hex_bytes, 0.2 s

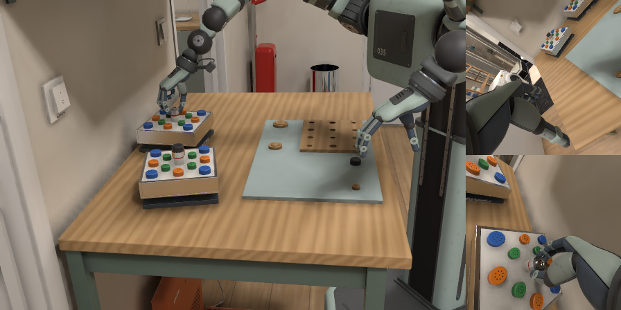R -191 458 1384, 1 100 0, -92 1 -38, 22, tips 11 23 104, 20 58 105, 5 57 105, -8 34 52. L 264 380 860, -1 100 0, 100 1 -4, 81, tips 13 10 103, 18 -89 104, 3 -89 105, -11 -90 102. Base. Camera 563, -2 40 91, 100 5 0

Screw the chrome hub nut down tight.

8028027F88017F9D2EEB18008008008008008008008008008008007F47FA7FF803800800800000800800800800800800800800800800800800800800800
